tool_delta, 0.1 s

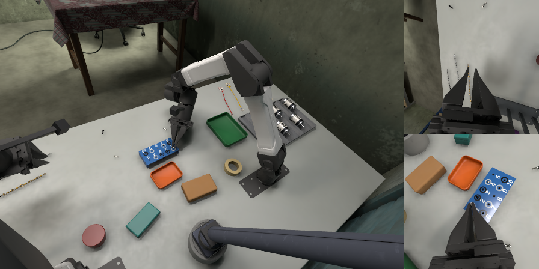R 4 604 435, -16 71 -69, -98 -2 20, 5. L -300 497 279, -4 93 37, 44 35 -83, 13. Camera 1440, 13 77 63, 99 -16 0

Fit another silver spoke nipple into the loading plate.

R501500500500501500515 L500500500500500500500
